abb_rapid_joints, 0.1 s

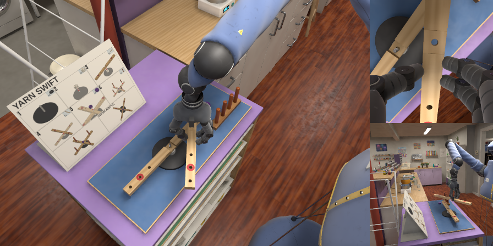R joints 130 8 -119 109 -56 31 -20, 651 94 151, -1 0 -100, -87 -50 1, 23, tips 0 -22 176, 15 24 178, -15 24 177. Torso joints 591. Camera 408 523 908, 31 -50 -81, -85 -53 0
MoveAbsJ [130.4,8.4,-119.3,109.4,-55.7,30.8,-20.1], vmax, fine, tool0;
g_MoveTo 23.4;
Set_thumb [0.0,-22.1,175.8];
Set_index [15.2,23.9,177.9];
Set_middle [-15.2,23.7,177.5];
Set_torso [591.2];

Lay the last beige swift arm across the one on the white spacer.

MoveAbsJ [131.0,7.3,-120.9,108.8,-53.5,30.7,-31.6], vmax, fine, tool0;
g_MoveTo 8.5;
Set_thumb [0.0,6.2,162.0];
Set_index [15.2,-0.1,168.3];
Set_middle [-15.2,-0.1,168.3];
Set_torso [590.3];
